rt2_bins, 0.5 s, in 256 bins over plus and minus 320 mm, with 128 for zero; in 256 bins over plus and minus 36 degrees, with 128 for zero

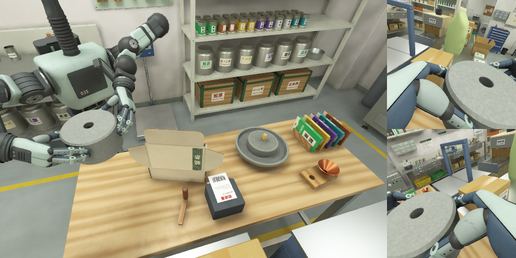R 564 -213 384, -12 88 -46, 99 10 -6, 81, tips 11 -19 99, 20 89 104, 5 87 106, -9 34 55. L 553 -114 381, 8 -86 -51, -99 -12 4, 81, tips 10 21 99, 20 -90 104, 5 -88 105, -8 -34 55. Base. Camera 1010 -249 747, -50 53 -68, 73 69 0

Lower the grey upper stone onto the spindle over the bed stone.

0 131 166 134 129 130 121 2 128 128 128 128 129 128 128 129 128 128 128 128 132 166 134 127 131 123 0 127 128 128 128 128 128 128 128 128 128 128 128 128 128 128
